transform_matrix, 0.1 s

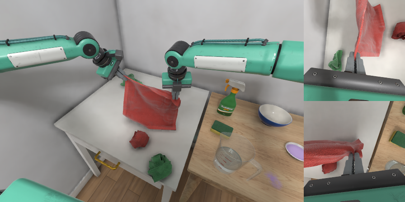R 629 68 979, 17 -3 -98, 24 -97 7, 3. L 625 303 1035, 45 -34 -82, -84 15 -52, 3. Base. Head 17 42. Camera 135 27 1388, 71 22 -67, 29 -96 0
right matrix: 0.954 0.245 0.171 0.629 0.254 -0.967 -0.031 0.068 0.157 0.073 -0.985 0.979; gripper: 0.003
left matrix: -0.300 -0.839 0.455 0.625 -0.929 0.147 -0.341 0.303 0.219 -0.525 -0.823 1.035; gripper: 0.003
base: 0.000 0.000 0.000
head: 0.295 0.732

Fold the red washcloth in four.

right matrix: 0.953 0.247 0.173 0.653 0.255 -0.966 -0.030 0.072 0.160 0.073 -0.984 0.956; gripper: 0.004
left matrix: -0.301 -0.839 0.454 0.637 -0.928 0.149 -0.341 0.297 0.218 -0.524 -0.823 1.033; gripper: 0.001
head: 0.293 0.730
